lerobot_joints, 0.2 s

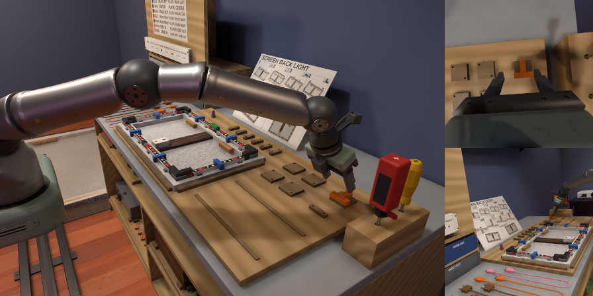R joints 40 67 13 40 7 50 -40, 737 -414 82, 49 0 -87, 0 -100 0, 65. Torso joints 453. Camera 133 -839 502, 47 76 -44, 85 -53 0
{"j1.pos": 39.5, "j2.pos": 66.7, "j3.pos": 13.1, "j4.pos": 40.0, "j5.pos": 6.6, "j6.pos": 50.3, "j7.pos": -39.7, "grip.pos": 59, "t1.pos": 452.7}

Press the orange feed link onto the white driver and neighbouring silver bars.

{"j1.pos": 39.4, "j2.pos": 70.5, "j3.pos": 13.2, "j4.pos": 33.9, "j5.pos": 6.7, "j6.pos": 51.9, "j7.pos": -40.3, "grip.pos": 59, "t1.pos": 452.7}
